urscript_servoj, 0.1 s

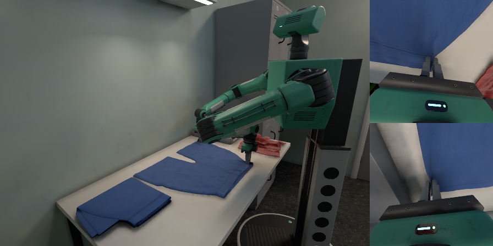R joints 60 55 -86 97 -111 71 -108, 550 -340 16, 1 0 -100, 46 89 0, 6. L joints 68 4 -118 121 54 -78 99, 243 -44 15, 1 -1 -100, -46 -89 0, 8. Torso joints 711. Base. Camera 386 1029 572, 19 -94 -29, -98 -19 -4
servoj([1.0455, 0.9635, -1.5022, 1.6854, -1.9311, 1.2432, -1.8937]) # right
rq_move(240) # right
servoj([1.1798, 0.0735, -2.0581, 2.1053, 0.9484, -1.3662, 1.7237]) # left
rq_move(236) # left
set_torso([0.711])
set_base([0.000, 0.000, 0.0000])

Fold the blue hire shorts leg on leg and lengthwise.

servoj([1.0519, 0.9631, -1.5000, 1.6897, -1.9260, 1.2539, -1.8911]) # right
servoj([1.1839, 0.0760, -2.0540, 2.1112, 0.9542, -1.3712, 1.7250]) # left
rq_move(245) # left
set_base([0.000, 0.000, 0.0003])
